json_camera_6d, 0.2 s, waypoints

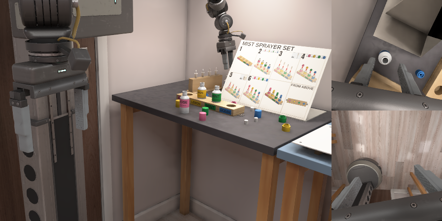R -183 36 610, -1 96 29, -52 24 -82, 110. L 305 -215 1772, 15 97 17, -57 22 -79, 48. Base. Camera 447, 1 -96 -29
{"right": {"position": [-0.183, 0.036, 0.610], "rotation": [0.857, 0.162, -0.490, -0.515, 0.244, -0.821], "gripper": 0.110}, "left": {"position": [0.305, -0.215, 1.772], "rotation": [0.809, -0.024, -0.587, -0.568, 0.223, -0.792], "gripper": 0.048}, "base": [0.000, 0.000, 0.000]}

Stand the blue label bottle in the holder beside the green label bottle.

{"right": {"position": [-0.183, 0.037, 0.610], "rotation": [0.857, 0.162, -0.490, -0.515, 0.244, -0.821], "gripper": 0.110}, "left": {"position": [0.307, -0.195, 1.780], "rotation": [0.822, -0.032, -0.569, -0.547, 0.235, -0.803], "gripper": 0.048}, "base": [0.000, 0.000, 0.000]}
